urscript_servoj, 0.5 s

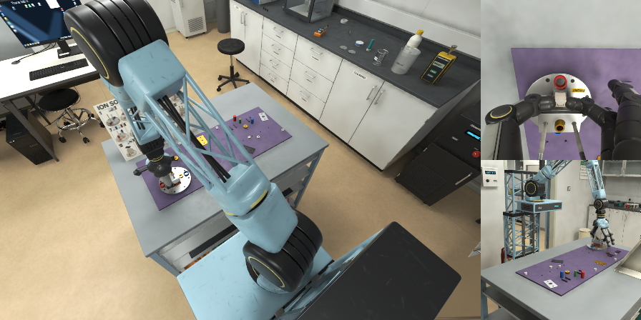R joints -16 43 -6 117 14 18 2, 638 120 57, 6 2 -100, 100 -7 6, 14, tips 0 -20 157, 30 94 176, 0 17 159, -30 96 176. Torso joints 630. Base. Camera 0 160 913, 49 -36 -80, -59 -81 0
servoj([-0.2781, 0.7435, -0.0963, 2.0375, 0.2523, 0.3104, 0.0427])
rq_move(232)
set_thumb([0.000, -0.020, 0.157])
set_index([0.030, 0.094, 0.176])
set_middle([0.000, 0.017, 0.159])
set_ring([-0.030, 0.096, 0.176])
set_torso([0.630])
set_base([0.000, 0.000, 0.0000])

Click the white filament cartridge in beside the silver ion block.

servoj([-0.2724, 0.7530, -0.0922, 2.0367, 0.2530, 0.3022, 0.0392])
rq_move(255)
set_thumb([0.000, -0.009, 0.151])
set_middle([0.000, -0.002, 0.149])
set_ring([-0.030, 0.095, 0.176])
set_base([0.000, 0.000, -0.0001])
